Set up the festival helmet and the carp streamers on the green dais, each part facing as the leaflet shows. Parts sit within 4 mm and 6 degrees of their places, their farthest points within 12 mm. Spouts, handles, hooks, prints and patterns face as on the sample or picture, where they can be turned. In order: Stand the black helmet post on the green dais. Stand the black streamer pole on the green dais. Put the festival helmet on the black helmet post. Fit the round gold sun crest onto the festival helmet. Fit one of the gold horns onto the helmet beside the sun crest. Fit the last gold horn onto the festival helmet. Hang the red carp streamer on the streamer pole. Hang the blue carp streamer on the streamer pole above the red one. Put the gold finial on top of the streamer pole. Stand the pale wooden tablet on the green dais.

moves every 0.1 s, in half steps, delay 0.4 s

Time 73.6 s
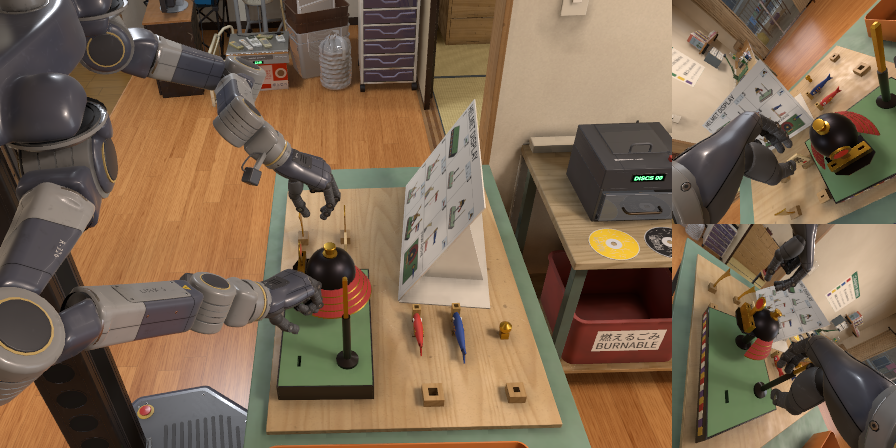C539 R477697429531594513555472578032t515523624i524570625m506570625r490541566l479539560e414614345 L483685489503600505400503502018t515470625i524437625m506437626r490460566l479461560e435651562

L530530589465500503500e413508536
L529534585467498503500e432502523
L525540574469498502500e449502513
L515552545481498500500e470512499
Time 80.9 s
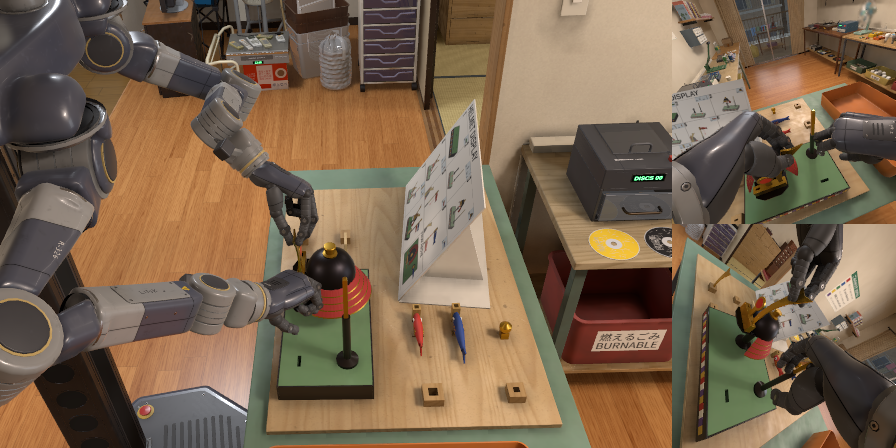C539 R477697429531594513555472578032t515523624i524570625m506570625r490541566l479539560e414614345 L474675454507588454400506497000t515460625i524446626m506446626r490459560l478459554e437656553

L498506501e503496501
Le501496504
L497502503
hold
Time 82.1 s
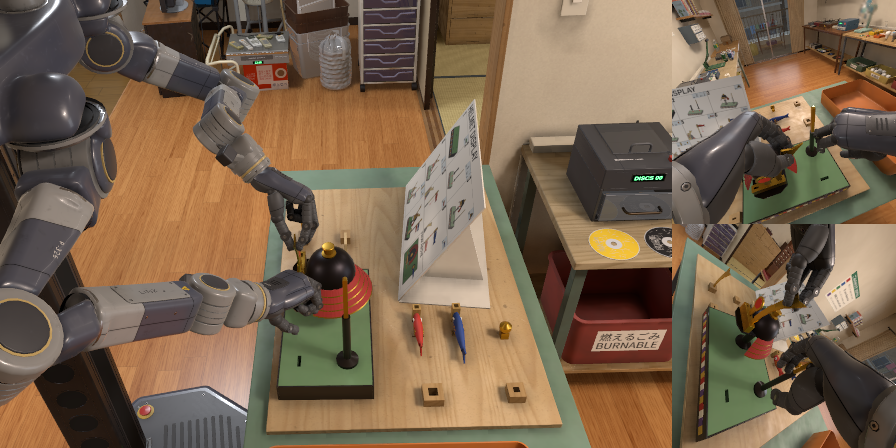C539 R477697429531594513555472578032t515523624i524570625m506570625r490541566l479539560e414614345 L474678454506588453400505497000t515460625i523446625m507446626r490459559l478459553e436656553

L492514501503500495500
L494512502
hold
hold
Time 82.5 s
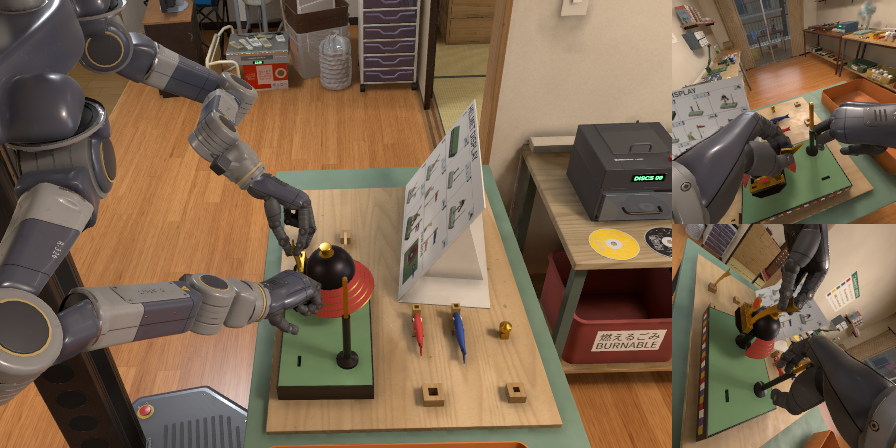C539 R477697428531594513555472578032t515523624i524570625m506570625r490541566l479539560e414614345 L473681454509589455400510498000t516459625i523446625m507446626r490457557l478458552e435658553

L499504504
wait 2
L499508504t500484494i498507497m499509496r500499499l500500499
L499512504t500483493i498508497e503498501
L499514504502498499500t500482493
L501514504
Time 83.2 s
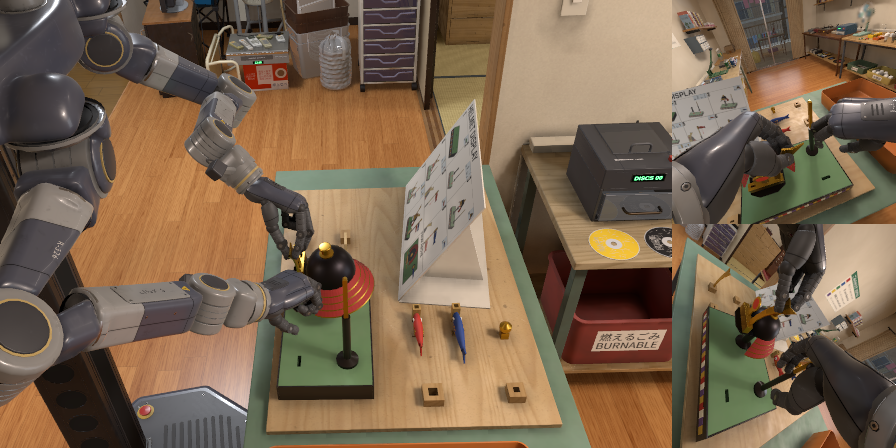C539 R477697428531594513555472578032t515523624i524570625m506570625r490541566l479539560e414614345 L472681453511589455401511498000t516459625i523446625m507446626r490457557l478458552e434659552

L502512506
hold
hold
Lt499483493m499510495
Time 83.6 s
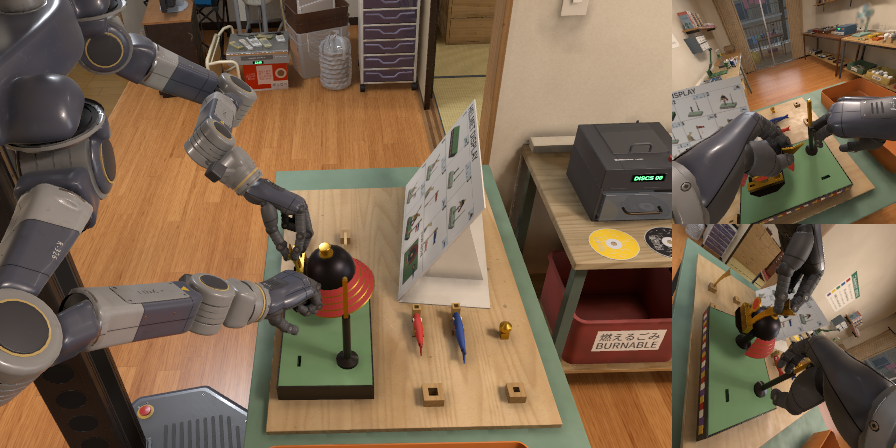C539 R477697428531594513555471578032t515523624i524570625m506570625r490541566l479539560e414614345 L472682453511589455401512498000t517459625i523446625m506446626r490457556l478458551e434659552

hold
hold
L499506503t499480492i499509496m499511494
L499508503t500476489i498511495m499513493
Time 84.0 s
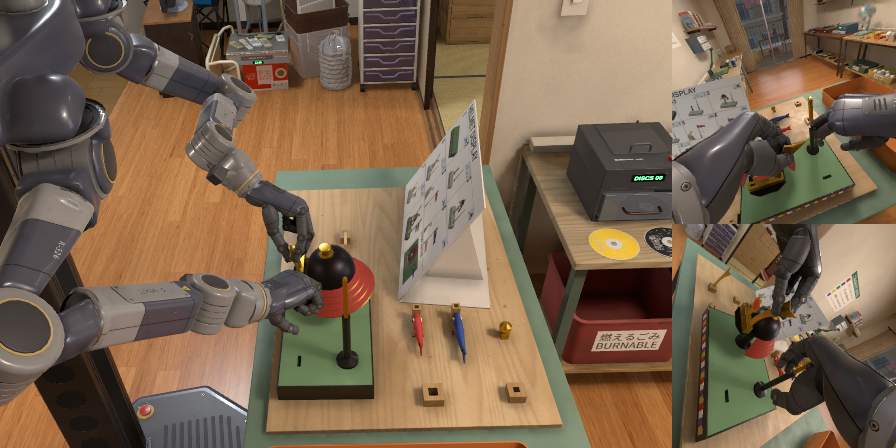C539 R477697429531594513555472578032t515523624i524570625m506570625r490541566l479539560e414614345 L472683454511589456401511498000t516459625i523446625m506446626r490457556l478458551e434659553

L499510504t500475489
L499512504m500513493
hold
hold
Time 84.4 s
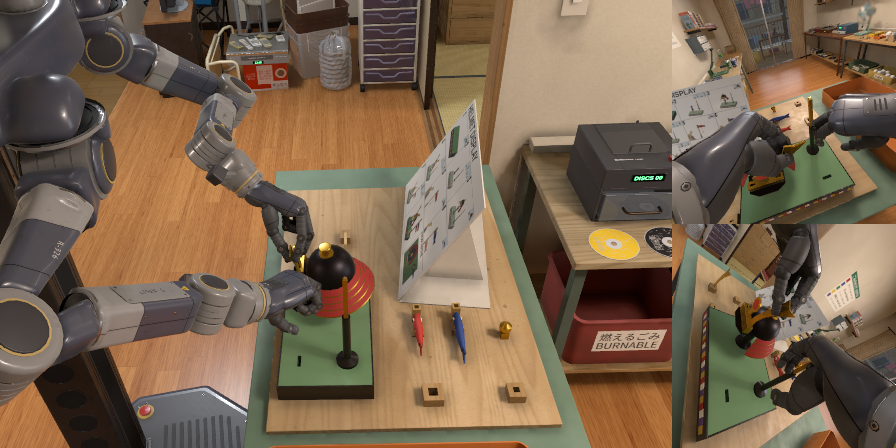C539 R477697428531594513555472578032t515523624i524570625m506570625r490541566l479539560e414614345 L472684453511589456401512498000t516459625i523446625m505446626r490457556l478458551e434659553

hold
L503512508t500468483i497515493m498517491
L502514506t501466482i497516493m498517490
L503516508t501465481m498518490
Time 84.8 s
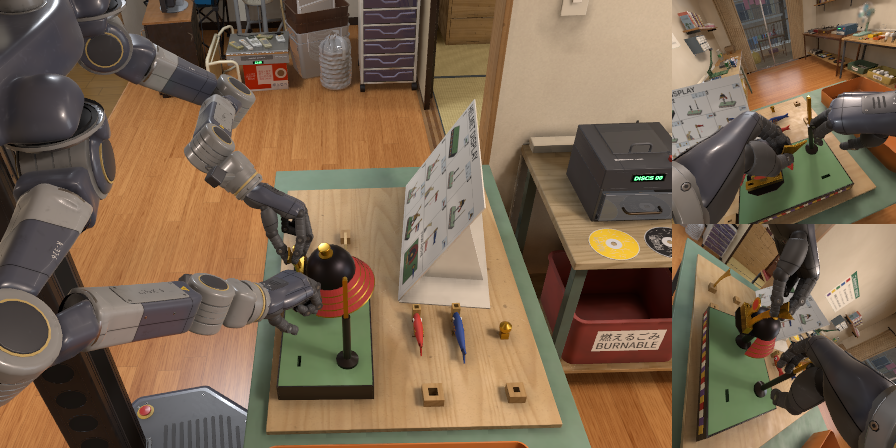C539 R477697428531594513555471578032t515523624i524570625m506570625r490541566l479539560e414614345 L472684453511589456401512498000t516459625i523447625m506446626r490457556l478458551e434660553

L503518508i495515493
hold
hold
hold
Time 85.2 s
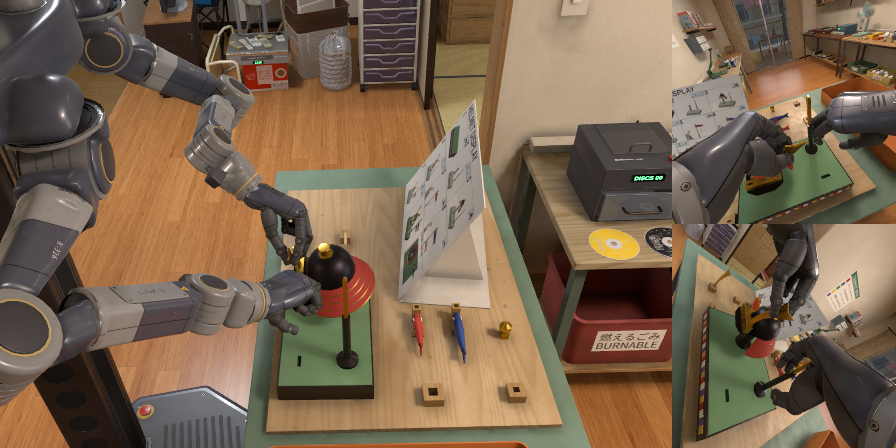C539 R477697428531594513555471578032t515523624i524570625m506570625r490541566l479539560e414614345 L472685453511589455401512498000t517459625i527448625m506447625r490457556l478458551e433660553

L506506511501498504500t499466481i496516492
L508500510499498504500
L510496509499498504500
L508490510500498506500t499466482i503518492
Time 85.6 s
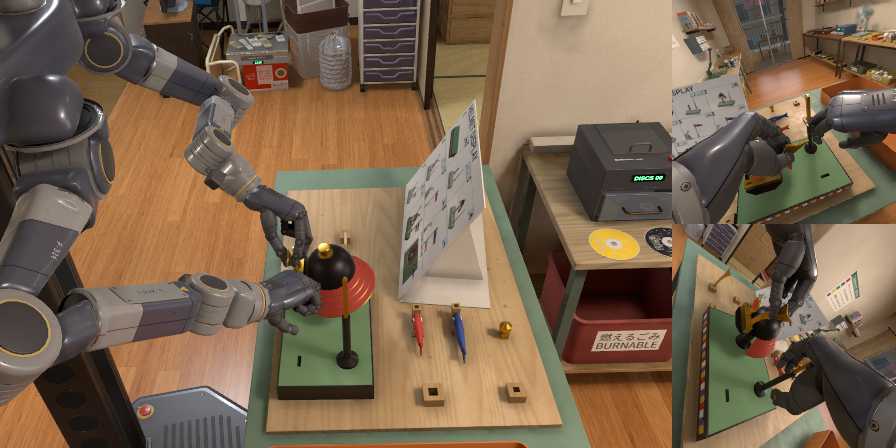C539 R477697428531594513555471578032t515523624i524570625m506570625r490541566l479539560e414614345 L472685453511589455401512498000t517458624i523447625m506446626r490457556l478458551e433660553

L507488508498498507500
L504484505497498505500
L501482504497498503500e509488501
L498484501t498474488i499514493m499514492
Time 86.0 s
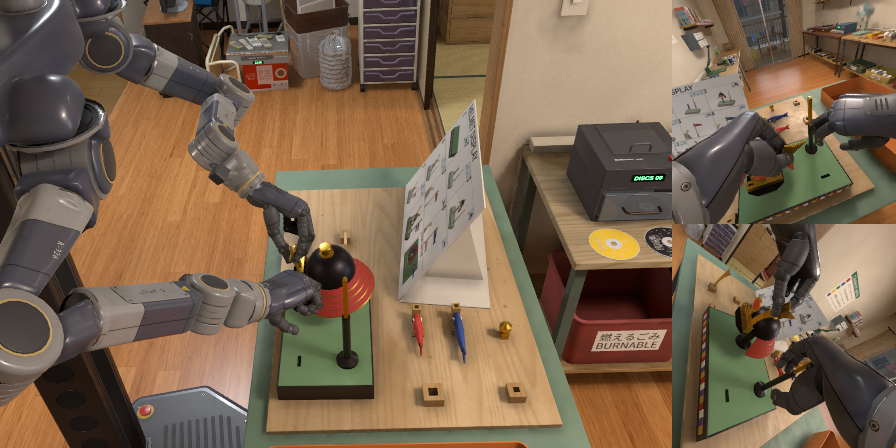C539 R477697429531594513555472578032t515523624i524570625m506570625r490541566l479539560e414614345 L473684454508589455400508498000t516458624i517447625m506446626r490457556l478458551e434659553

L498488501499500503500t499491497i500505499m500505498
Lt500501500i500499500m501500500
Lt501502500i500498500m501498500
Lt501503499i499497499m500497499
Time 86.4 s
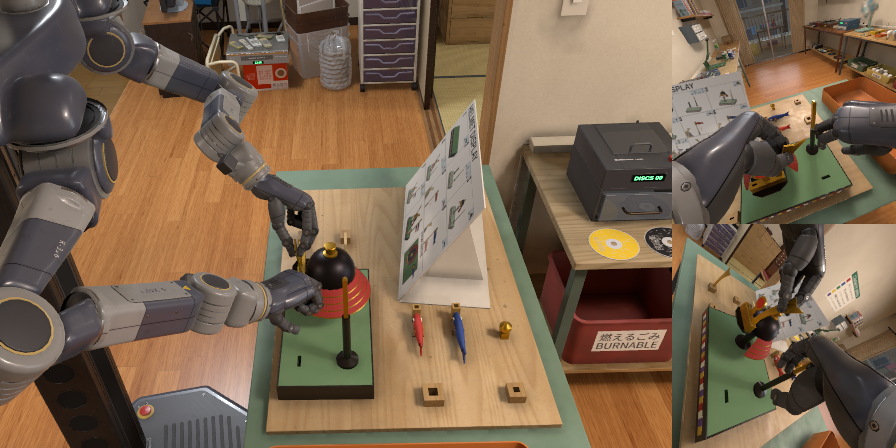C539 R477697429531594513555472578032t515523624i524570625m506570625r490541566l479539560e414614345 L474681455506588453400506497000t516458624i520446625m505446626r490457556l478458551e435658554

Lt501503499i499496500m500496499
Lt500509499i501491500m500492499r500502503l501501504
Li503493501r500501503l500501503
Lt499506500i503496500m500496500r500502506l501502506
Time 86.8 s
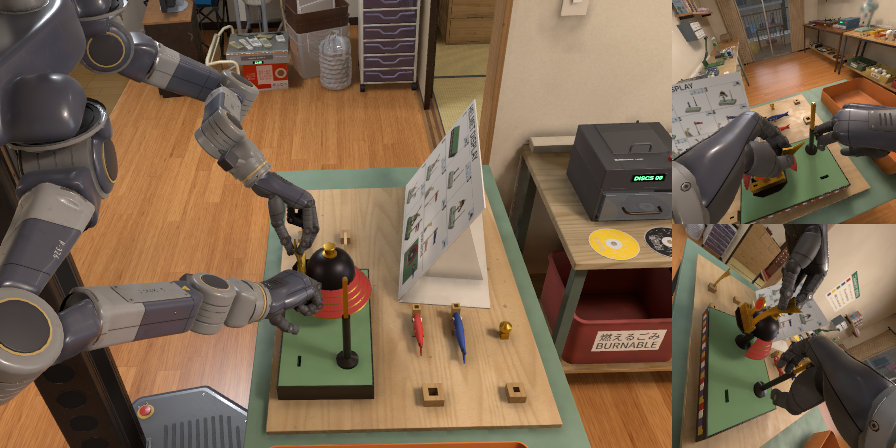C539 R477697429531594513555472578032t515523624i524570625m506570625r490541566l479539560e414614345 L474680454505588453400505497002t516461625i520444625m506444626r490457556l478458551e435657554

Lt499502501r500501503l500500503
Li501501500m501500500l500500503
Lr500500502l500500502
Li501500500
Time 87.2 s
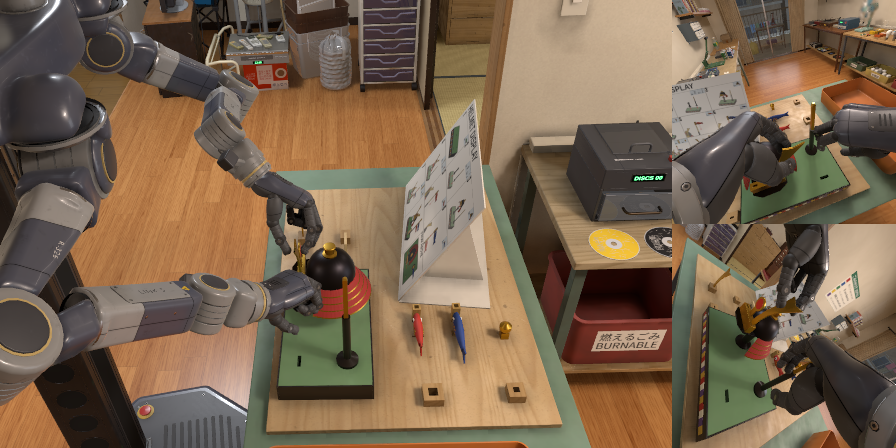C539 R477697429531594513555472578032t515523624i524570625m506570625r490541566l479539560e414614345 L474680454505588453400504497018t516469624i522436625m506437625r490458560l478460555e435657554

Lr500500502
Lr500500502l501500501
Lr500500502
hold
Lt500495500i500504500m500504500r500501501l500501501
Lt500494500m500505500r500501501
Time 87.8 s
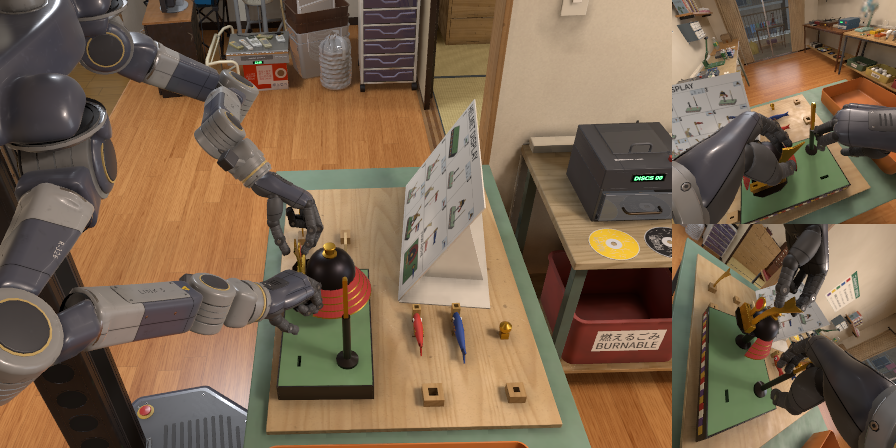C539 R477697429531594513555472578032t515523624i524570625m506570625r490541566l479539560e414614345 L474680454505588453400504497018t515470625i524437625m507437625r490459565l479460559e435657554

Lt500494500i500505500m500505500
Lt500494500i500505500m500505500
Lt500495500i500505500m500505500
Lt500495500i500505500m500505500
Lt500495500i500505500m500506500
Lt500497499i500502500m500501499
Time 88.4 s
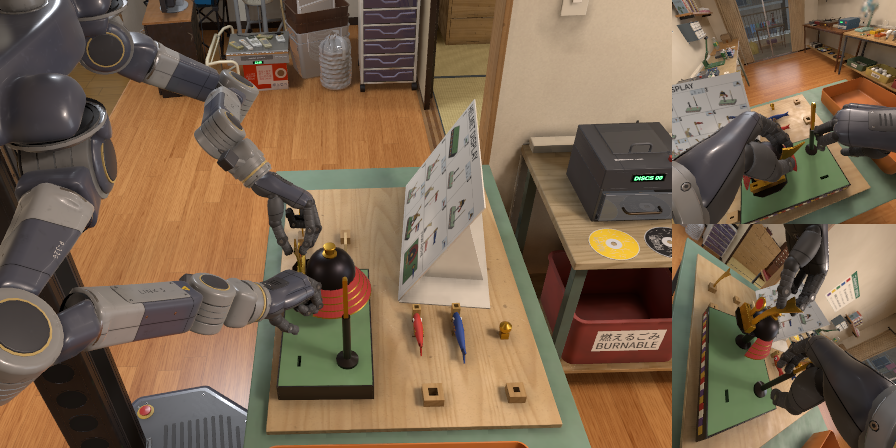C539 R477697429531594513555472578032t515523624i524570625m506570625r490541566l479539560e414614345 L474680454505588453400504497008t515464625i524441625m507442625r490460566l478461560e435657554

Lt500492497i499502499m499502498r500500498l501499498
Lr500500497
Lt501492498i499503499m499504499l501500497
Lt501491497i499505498m500506498r500500497l500500497
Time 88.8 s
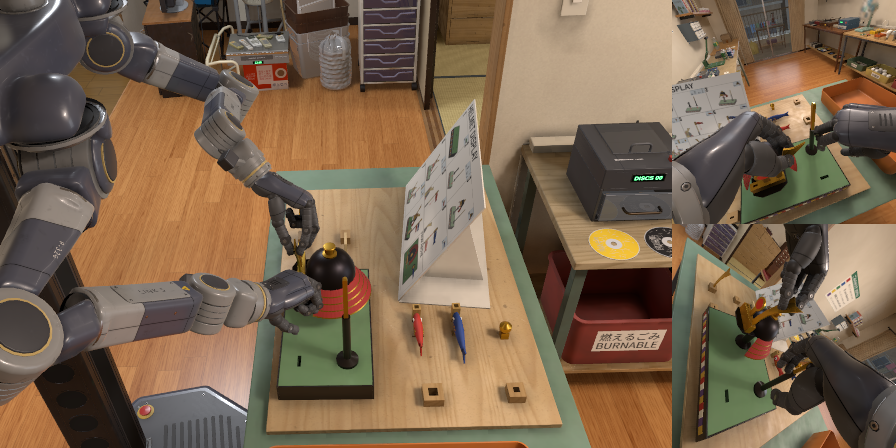C539 R477697429531594513555472578032t515523624i524570625m506570625r490541566l479539560e414614345 L474680454505588453400504497000t515461626i524446626m507446626r490460566l478461560e435657554

L497500503496498501500t501487496i499507498m500508497r500500497
L497502505494496502500t501486495r500500497l500500498
L495506504497496499500r500500497l501499498
L491510499503498495500l501499498
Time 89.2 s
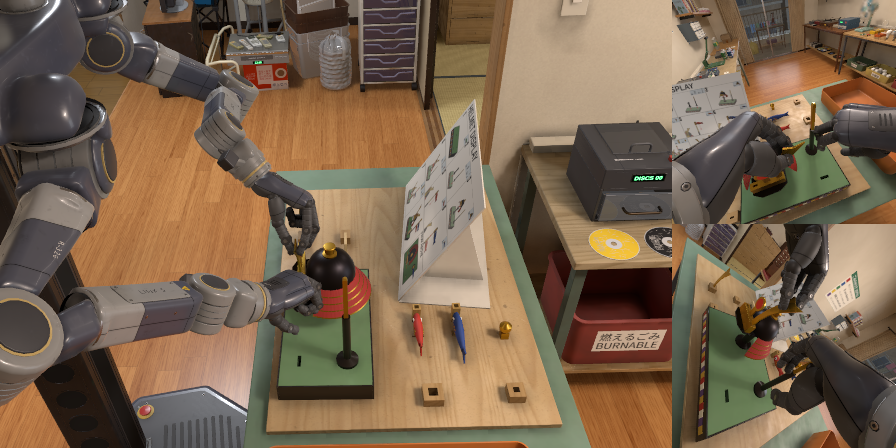C539 R477697429531594513555472578032t515523624i524570625m506570625r490541566l479539560e414614345 L474680454505588453400504497000t515460625i524445626m506445626r490460563l479461557e435657554

L489514498504500492500r500499497l500499498
L491512499504500492500
L494508500i498506497l500499498
hold
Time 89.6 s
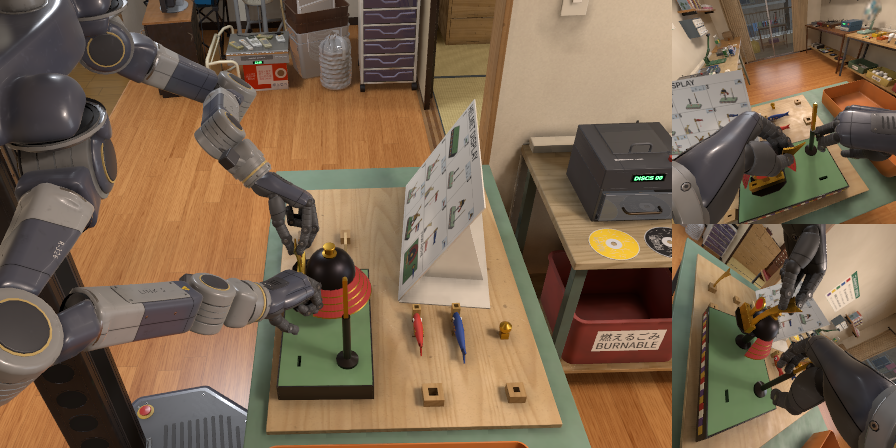C539 R477697429531594513555472578032t515523624i524570625m506570625r490541566l479539560e414614345 L474681455507587451400505495000t515459625i524446626m507446626r490460560l479460554e434659554

Lr499499499
hold
hold
L502500506499502504500r500498499
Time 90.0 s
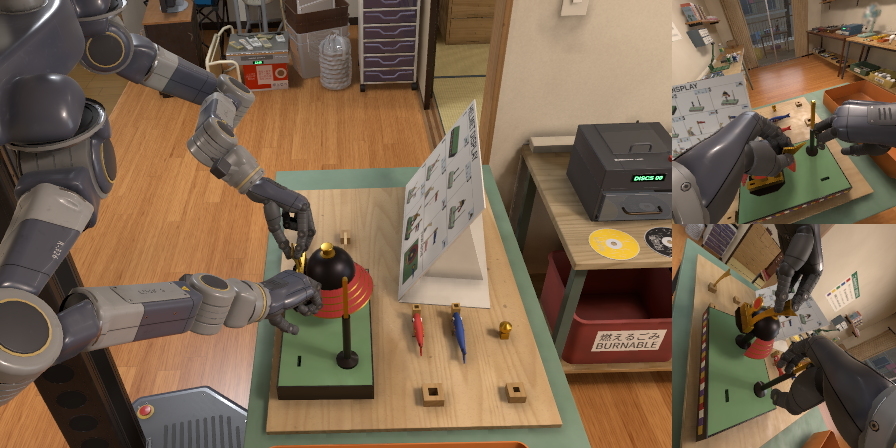C539 R477697428531594513555472578032t515523624i524570625m506570625r490541566l479539560e414614345 L473682454510588453401509495000t515459625i524446626m507446626r490459557l479459552e433660553

L505496509496502508500
L507492508496502508500
L506492506496502508500t501490497i499505499m499505498
L504494505t500497499i500502499m500502499
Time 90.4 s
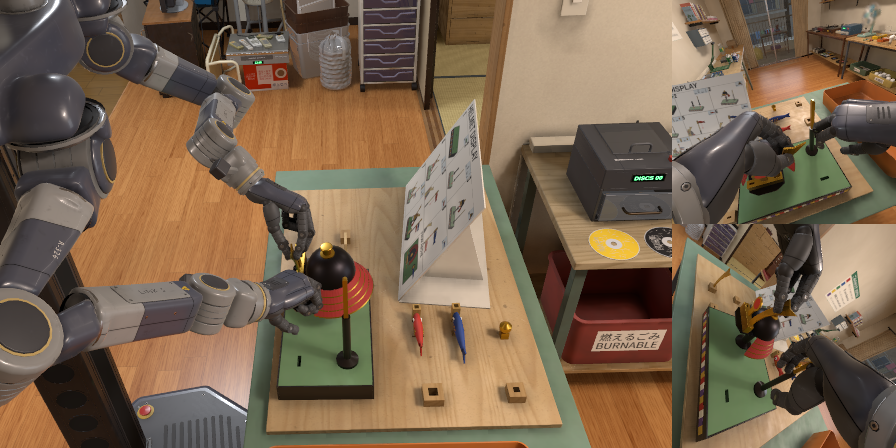C539 R477697428531594513555472578032t515523624i524570625m506570625r490541566l479539560e414614345 L473682454509588453400508495000t515459625i524446625m507446626r490458556l479459552e433660553

Lt500501500i500499500m500499500r500501500
Lt500502500i500498500m500498500
Lt500503500i500496500m500496500
Lt500504500i500496500m500496500
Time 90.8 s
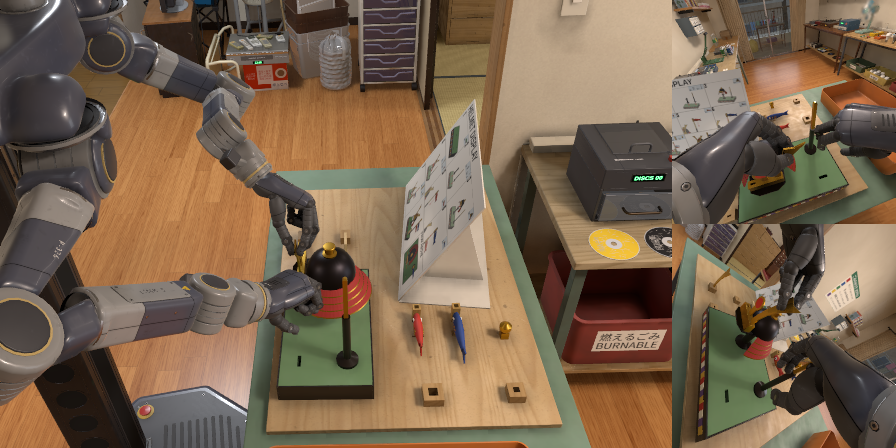C539 R477697429531594513555472578032t515523624i524570625m506570625r490541566l479539560e414614345 L475681455504587450400503496000t515460625i524446626m506446626r490457556l479459551e433658555

Lt500509500i500492500m500492500r500501504l500501501
Lt500507500i500495500m500494500l500502505
Lr500501507l500501504
Lr500501505l500501503
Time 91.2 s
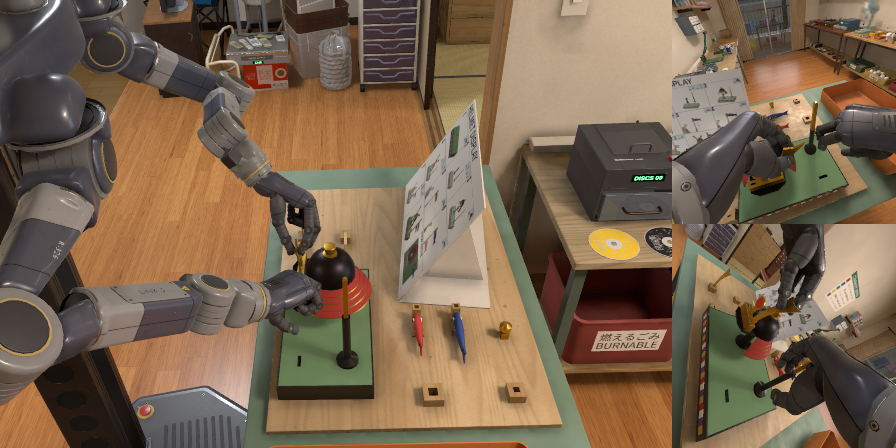C539 R477697429531594513555472578032t515523624i524570625m506570625r490541566l479539560e414614345 L474681455504587450400503496006t515463625i524442625m507442626r490458556l479459551e433659555

Lt500500499r500501504l500500502
Lr500500502
Lr500500502l501500502
hold
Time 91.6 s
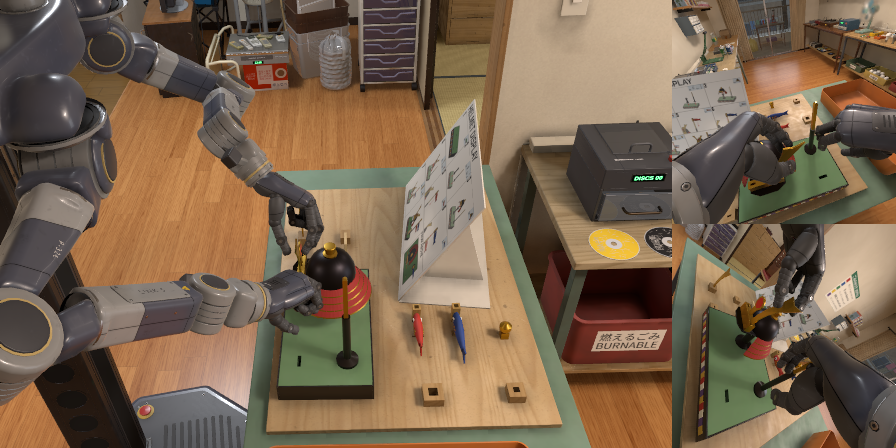C539 R477697429531594513555472578032t515523624i524570625m506570625r490541566l479539560e414614345 L474681455504587450400503496018t515470625i524437625m507436626r490460563l478460556e433659555

Ll500500502
Ll500500502
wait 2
L496482501
L497462503500502500500e519480500
L499448509502510499500e523466511
L499446517504518499500e518460523
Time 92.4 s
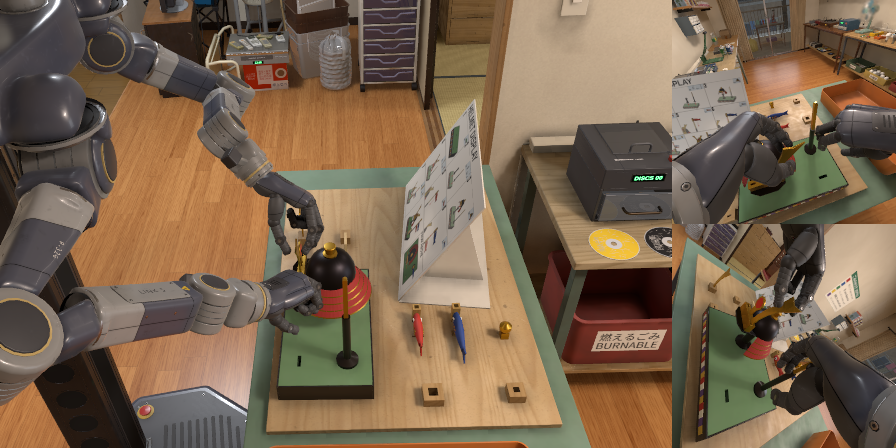C539 R477697429531594513555472578032t515523624i524570625m506570625r490541566l479539560e414614345 L474681455504587450400503496018t515469624i524437625m507436626r490460566l479461560e433659555

L500464525504528501500e505462539
L500486532506534500500e491466549
L501494534506536498500e485468549
L500496532506536498500
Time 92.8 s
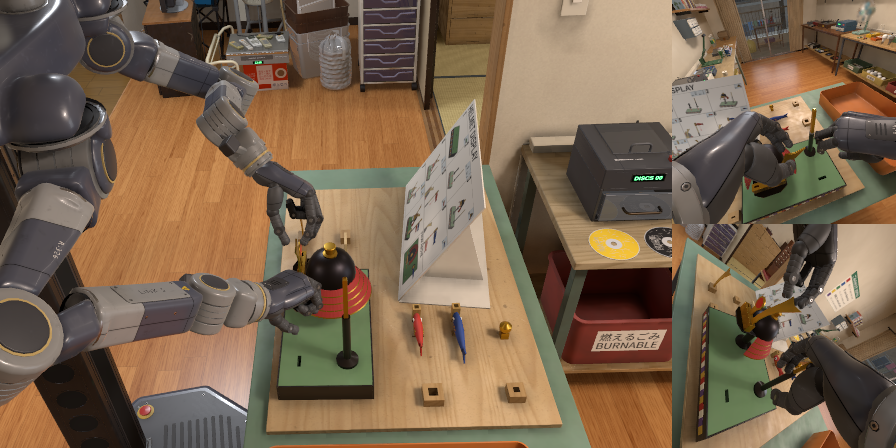C539 R477697428531594513555472578032t515523624i524570625m506570625r490541566l479539560e414614345 L474672456502587451400503501018t515470624i524437625m507436626r490460566l479461560e437652557

L499496530506538498500
L499496530508538497500
L500498532508536499500
L499498530506536500500
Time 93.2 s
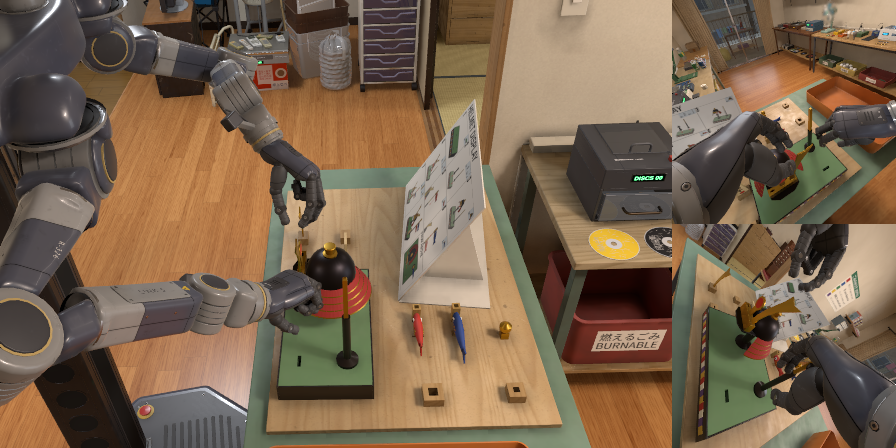C539 R477697429531594513555472578032t515523624i524570625m506570625r490541566l479539560e414614345 L474669463490589456404503527018t515470624i524437625m507436626r490460566l479461560e435645568

L498496530506538498500
L498496530508538497500
L498498530508538499500
L498498530508538499500e505484503
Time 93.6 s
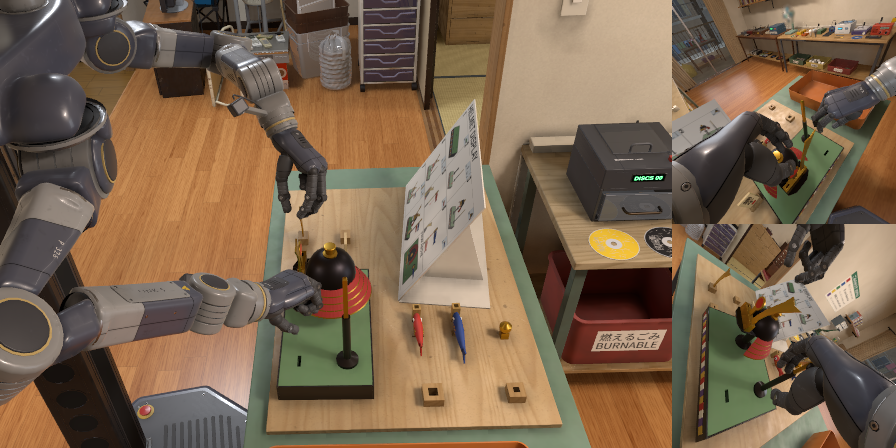C539 R477697429531594513555472578032t515523624i524570625m506570625r490541566l479539560e414614345 L474669470480592466415501552018t515470624i524437625m507436626r490460566l479461560e433639573

L498498530506538498500e506486500
L498498530505538496500
L496498531504538494500
L496498533504536494500
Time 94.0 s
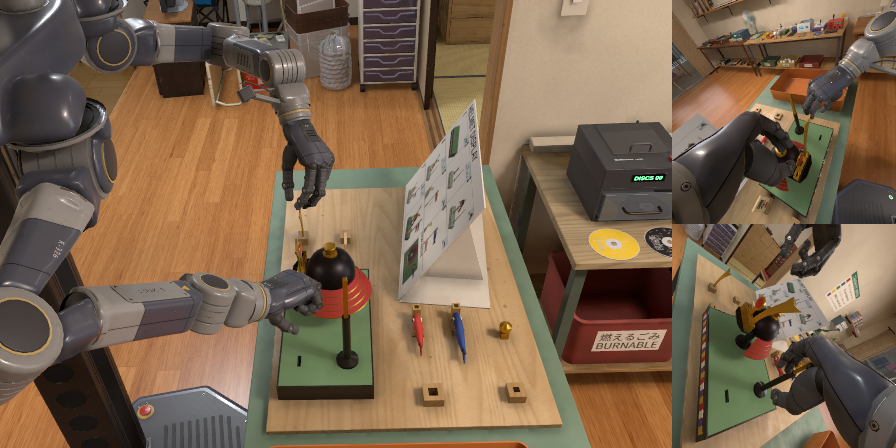C539 R477697429531594513555472578032t515523624i524570625m506570625r490541566l479539560e414614345 L474668477473594478433498574018t515470624i524437625m507436626r490460566l479461560e433635575

L494500534504536492500
L494500534503538491500
L493500534503536491500
L493500534501536489500e499492504
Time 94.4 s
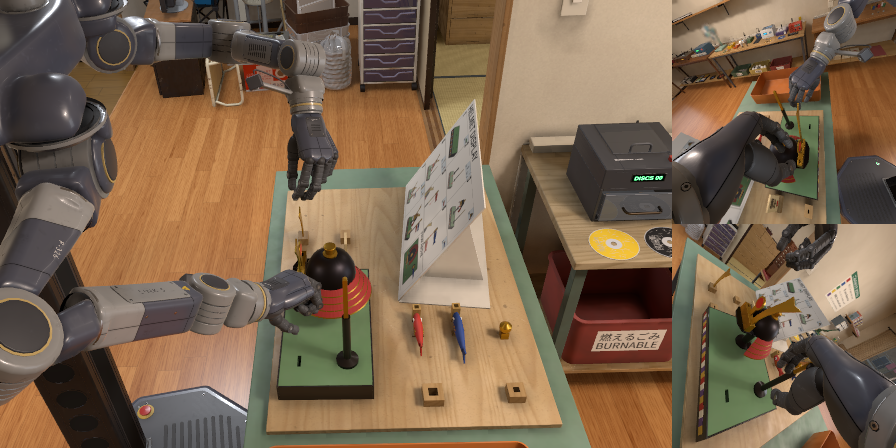C539 R477697429531594513555472578032t515523624i524570625m506570625r490541566l479539560e414614345 L474668484471595489457497590018t515470624i524437625m507436626r490460566l479461560e434635575

L493500534498536488500
L493500536498536488500
L491500537498534488500
L491500537498534488500
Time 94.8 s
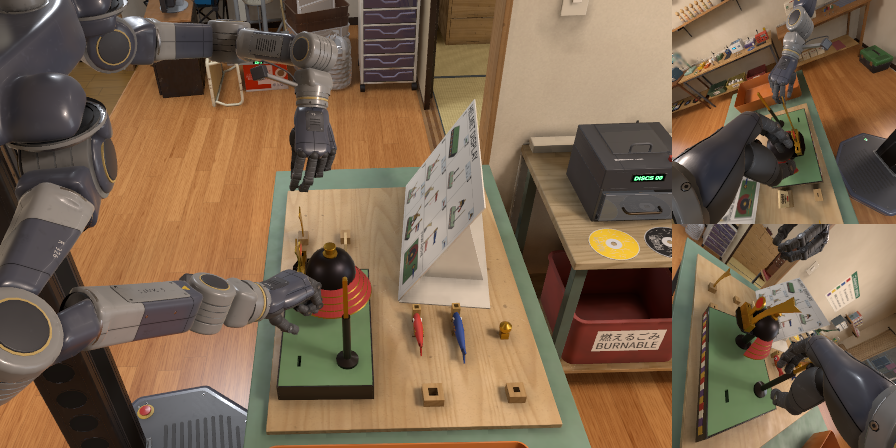C539 R477697429531594513555472578032t515523624i524570625m506570625r490541566l479539560e414614345 L473668491476597499482497598018t515470624i524437625m507436626r490460566l479461560e434634575

L493500536498536488500
L493500536498536488500e494492508
L491502535497536486500
L491502535498536488500
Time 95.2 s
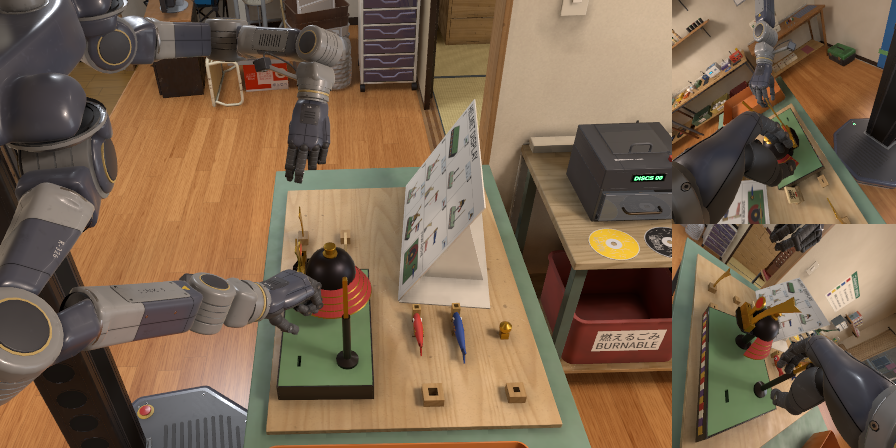C539 R477697429531594513555472578032t515523624i524570625m506570625r490541566l479539560e414614345 L472669499485599502509499600018t515470624i524437625m507436626r490460566l479461560e432634576

L492504532498536488500
L494508532499536490500
L494514527497536492500
L495516523496536493500e502498499
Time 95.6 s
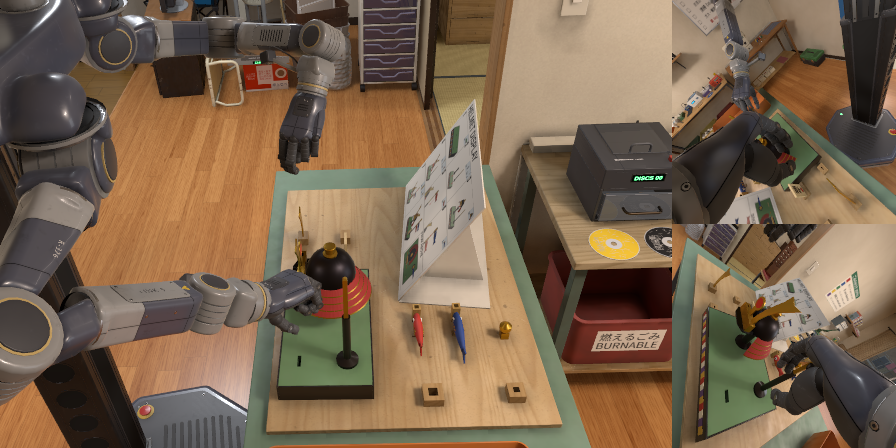C539 R477697429531594513555472578032t515523624i524570625m506570625r490541566l479539560e414614345 L471669507496600503536498593018t515470624i524437625m507436626r490460566l479461560e430634578

L494520521496536493500
L496522518494536496500
L496526514495538497500e512496492
L498530511496538499500e515482495
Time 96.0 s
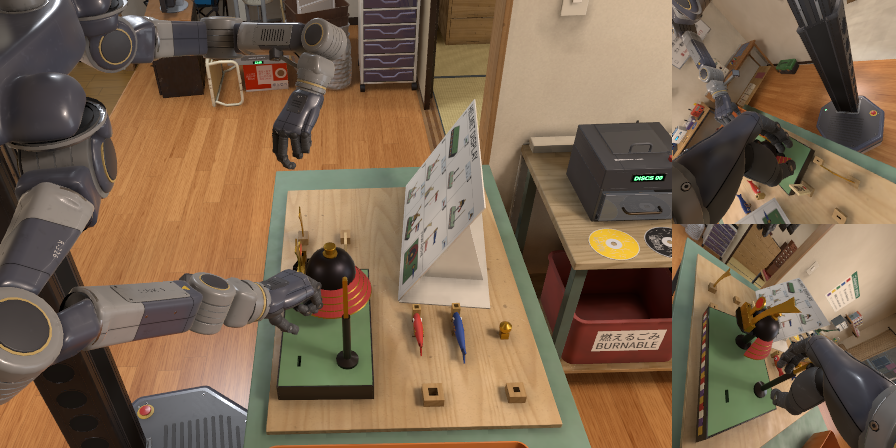C539 R477697429531594513555472578032t515523624i524570625m506570625r490541566l479539560e414614345 L471672513504600501560497580018t515470624i524437625m507436626r490460566l479461560e430634578

L499532509494536500500e515486493
L499532509494536500500e518484490
L497534509496538499500e520482489
L497534509495538497500e519488487
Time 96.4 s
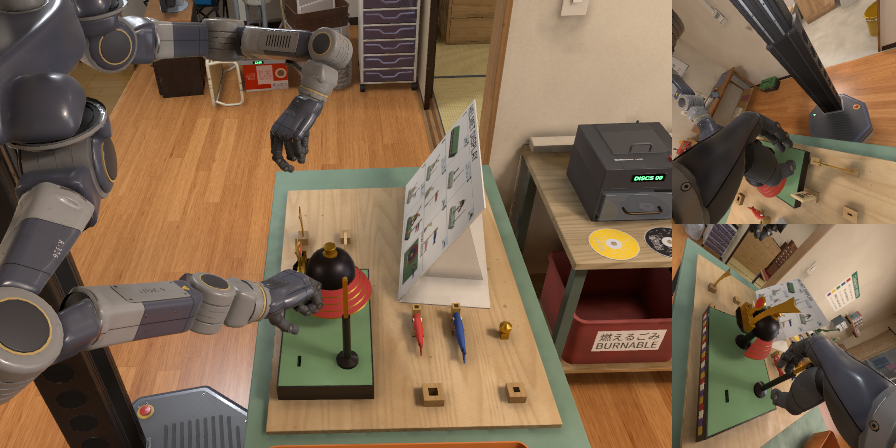C539 R477697429531594512555472578032t515523624i524570625m506570625r490541566l479539560e414614345 L471677517506600495580498560018t515470624i524437625m507436626r490460566l479461560e432633577

L499532509493536498500e522486484
L501532508494536500500e523484482
L499538509494536500500e519496481
L498544507496534499500
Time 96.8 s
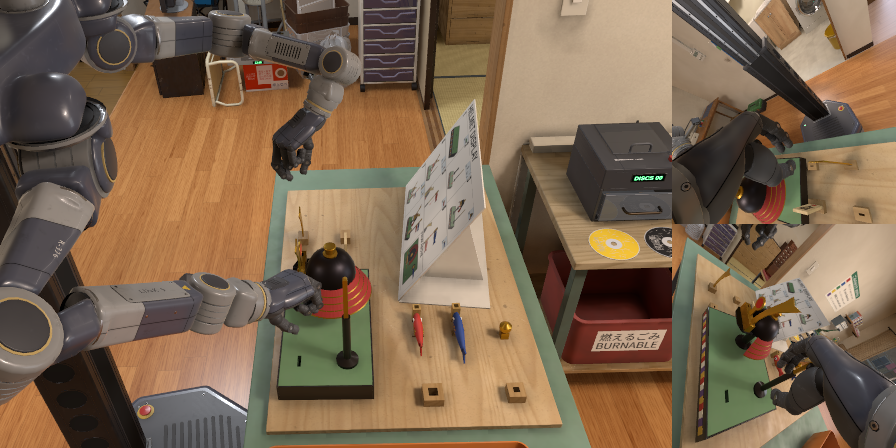C539 R477697429531594513555472578032t515523624i524570625m506570625r490541566l479539560e414614345 L470685518504599489594500535018t515470624i524437625m507436626r490460566l479461560e435630575

L497556505497524499500
L497568503497512499500
L497562503
L499548503500502500500e504518486
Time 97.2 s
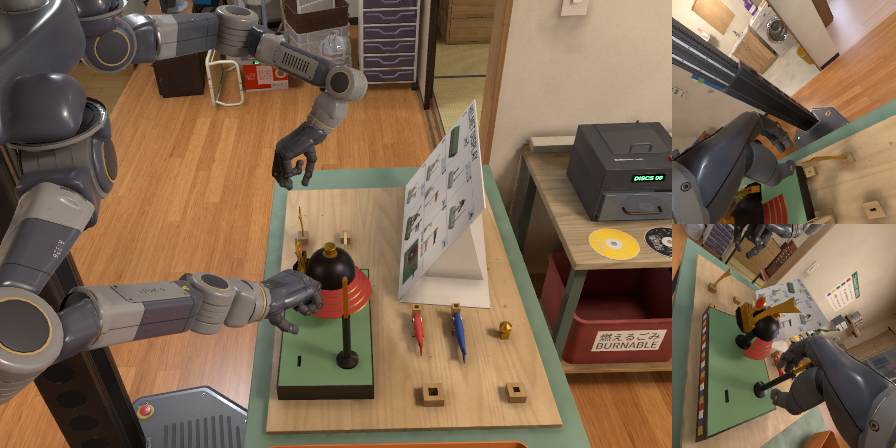C539 R477697429531594513555472578032t515523624i524570625m506570625r490541566l479539560e414614345 L471693520501599484600501509018t515470624i524437625m507436626r490460566l479461560e439629571

L498538501e506510487
L496532499
L498518501
hold
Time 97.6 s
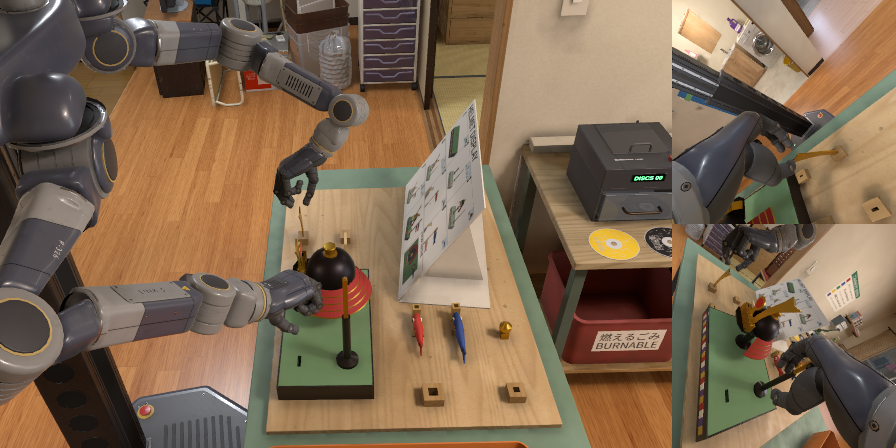C539 R477697429531594513555472578032t515523624i524570625m506570625r490541566l479539560e414614345 L471706520499598482600501500018t515470624i524437625m507436626r490460566l479461560e440635568

hold
hold
Lt500496500i500505500m500506499
hold
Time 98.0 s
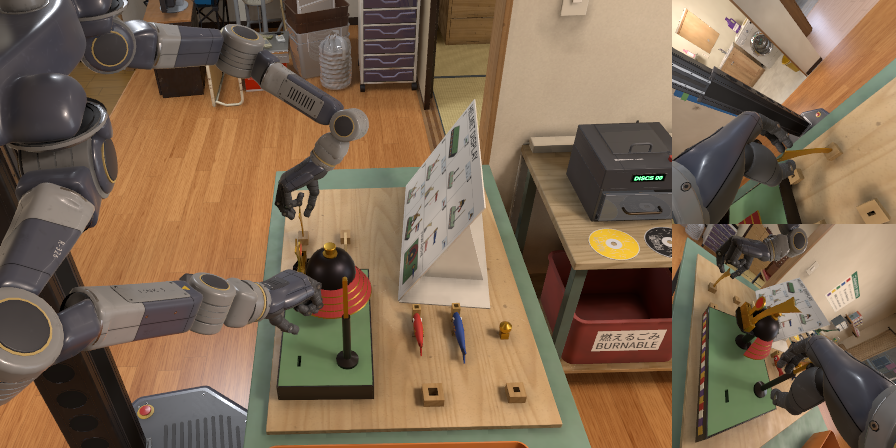C539 R477697429531594513555472578032t515523624i524570625m506570625r490541566l479539560e414614345 L471712520499598482600501499018t515470624i524437625m507436626r490460566l479461560e440637567

Li500506500m500506500
Lt500497500i500506500m500505500
Lt500497500i500506500m500505500
Lt500497501i499506500m500506500
Lt500496501m500505500
Lt500497500
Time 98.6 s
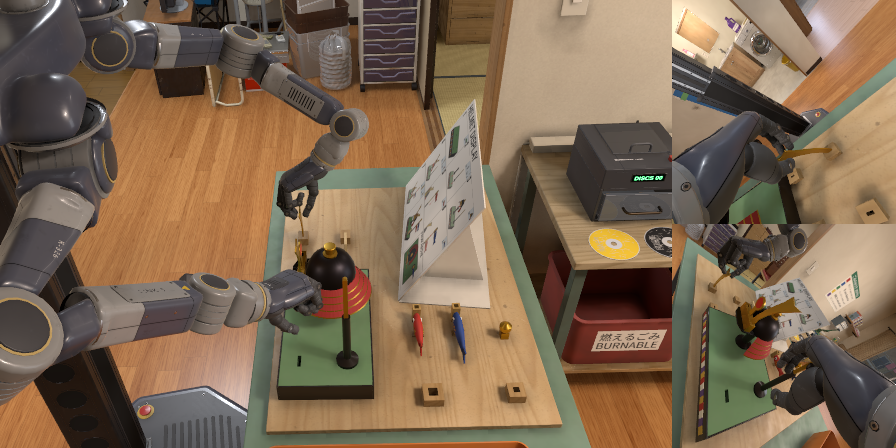C539 R477697429531594513555472578032t515523624i524570625m506570625r490541566l479539560e414614345 L471712520499598482600501500008t515466624i524443626m507442625r490460566l479461560e440637567

Lt500495498i499503499m499501499l500500499
Lt501494497m499501498r500500497l500500497
Lt501492497i499506498m499504498
Lr500500497
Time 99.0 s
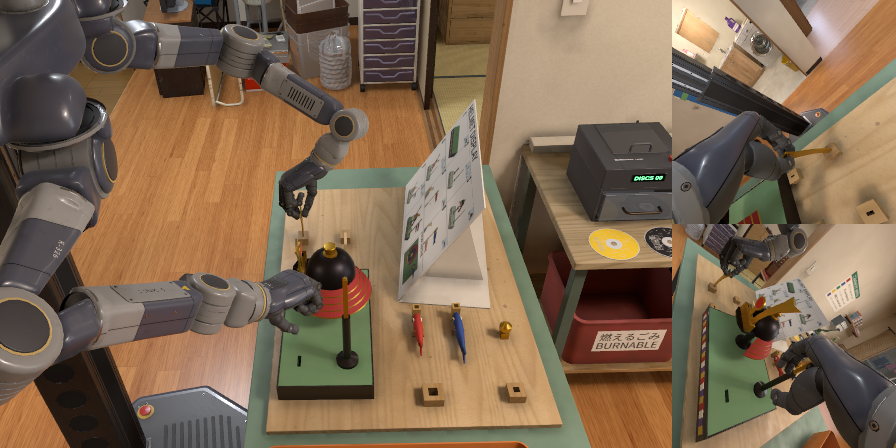C539 R477697429531594513555472578032t515523624i524570625m506570625r490541566l479539560e414614345 L471712520499598482600501500001t515464625i524448626m507448626r490460566l479461560e440637567

Lr500500497l501499498
hold
hold
L498484501t500492498m500503499r500499499l500500499
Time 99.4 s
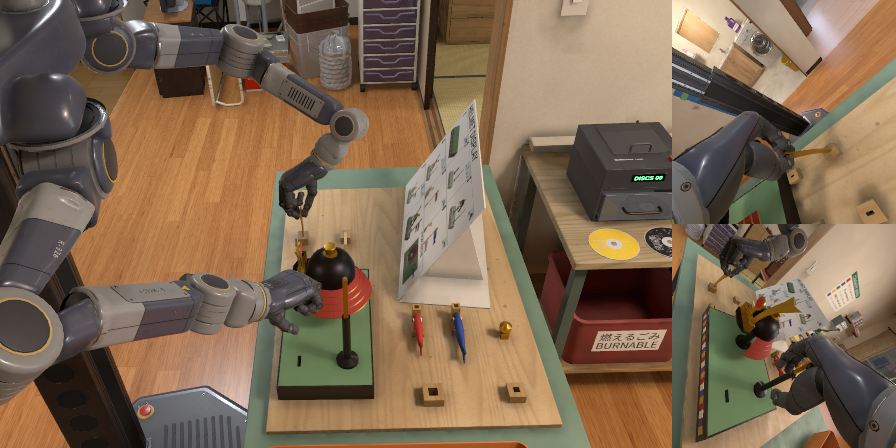C539 R477697429531594513555472578032t515523624i524570625m506570625r490541566l479539560e414614345 L471712520499598482600501500000t515463624i524449626m506448625r490460563l478461557e440637567

L498468501500498500500
L496456501501490496500
L496450499502480493500
L496450499504472492500e479478532
L496452499503468491500e477478533
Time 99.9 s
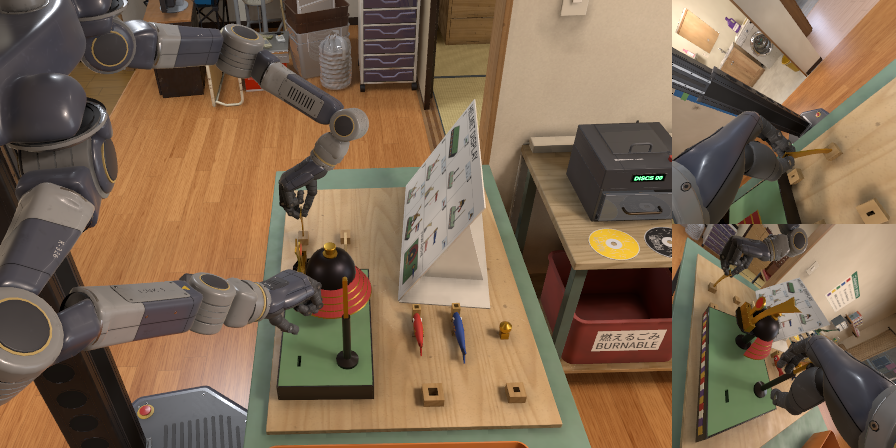C539 R477697429531594513555472578032t515523624i524570625m506570625r490541566l479539560e414614345 L471710520499598482600501500000t515463625i524450626m506449626r490460561l479460555e440636568

L496454501503466491500e472482535
L496454499502464489500i499503499
L496454499504464488500
L496454499505466490500
